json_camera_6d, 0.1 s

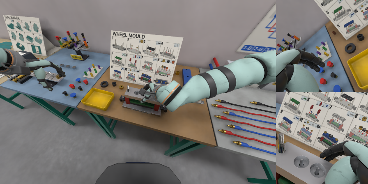R 29 14 457, -49 46 74, 24 -75 62, 69, tips 13 -1 104, 20 82 105, 5 81 105. L -325 -43 365, 0 64 77, -1 77 -64, 65, tips 12 0 104, 20 -77 105, 5 -78 105. Base. Head 1 39. Camera 1303, 0 -64 -77
{"right": {"position": [0.029, 0.014, 0.457], "rotation": [-0.839, -0.482, -0.252, 0.242, -0.746, 0.620], "gripper": 0.069, "thumb": [0.013, -0.001, 0.104], "index": [0.020, 0.082, 0.105], "middle": [0.005, 0.081, 0.105]}, "left": {"position": [-0.325, -0.043, 0.365], "rotation": [1.000, 0.009, -0.011, -0.014, 0.768, -0.640], "gripper": 0.065, "thumb": [0.012, 0.000, 0.104], "index": [0.020, -0.077, 0.105], "middle": [0.005, -0.078, 0.105]}, "base": [0.000, 0.000, 0.000], "head": [0.010, 0.676]}

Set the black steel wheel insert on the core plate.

{"right": {"position": [0.029, 0.013, 0.455], "rotation": [-0.839, -0.482, -0.252, 0.242, -0.746, 0.620], "gripper": 0.067, "thumb": [0.012, 0.000, 0.104], "index": [0.020, 0.080, 0.105], "middle": [0.005, 0.079, 0.105]}, "left": {"position": [-0.322, -0.044, 0.368], "rotation": [1.000, 0.009, -0.010, -0.014, 0.768, -0.641], "gripper": 0.060, "thumb": [0.012, -0.005, 0.104], "index": [0.020, -0.074, 0.105], "middle": [0.005, -0.074, 0.105]}, "base": [0.000, 0.000, 0.000], "head": [0.012, 0.676]}
